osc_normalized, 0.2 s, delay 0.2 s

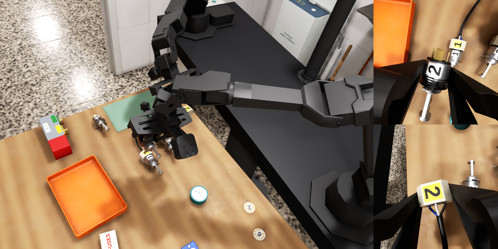R 376 74 104, -11 59 -80, 98 20 1, 31. L 523 155 130, 29 -17 -94, -95 -12 -27, 27. Camera 688 593 752, -34 -55 -76, -89 44 8

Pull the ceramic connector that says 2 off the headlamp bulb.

[-0.035, 0.066, -0.114, -0.042, -0.055, 0.038, 0.19, 0.278, 0.042, -0.068, -0.025, -0.068, 0.000, 0.33]
